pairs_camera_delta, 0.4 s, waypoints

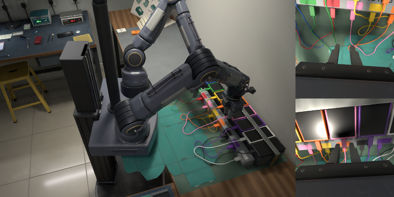R 399 77 1164, 4 70 71, 28 68 -68, 23. L 240 -28 1230, 2 70 71, 28 68 -68, 26. Base. Camera 998, -2 -70 -71

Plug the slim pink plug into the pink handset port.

R: position x=-64 y=-14 z=-71 rotation rx=-0.4 ry=-0.8 rz=+0.8 | L: position x=-1 y=+0 z=+0 | base forward=+0 left=+0 turn_left=+0.0
